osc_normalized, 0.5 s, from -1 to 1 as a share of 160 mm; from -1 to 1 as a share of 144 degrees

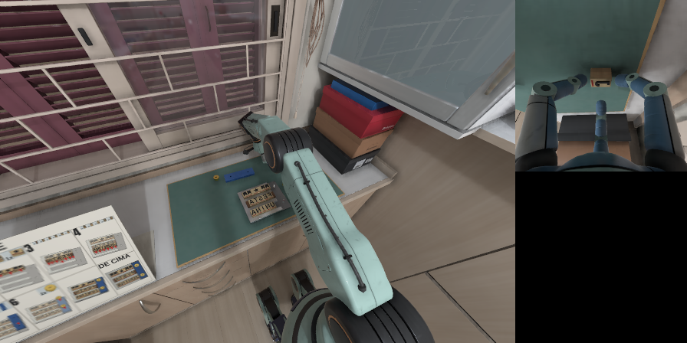R 635 -147 42, -5 -42 -91, 81 -55 21, 48, tips 0 -32 147, 27 16 146, -28 16 146. Base. Camera 49 179 685, 60 -26 -75, -40 -92 0

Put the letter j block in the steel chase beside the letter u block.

[0.002, 0.001, -0.009, 0.000, 0.000, 0.000, 0.65, 0.000, 0.073, 0.005, -0.064, -0.037, 0.000, 0.064, -0.037, 0.000, 0.000, 0.000, 0.000]
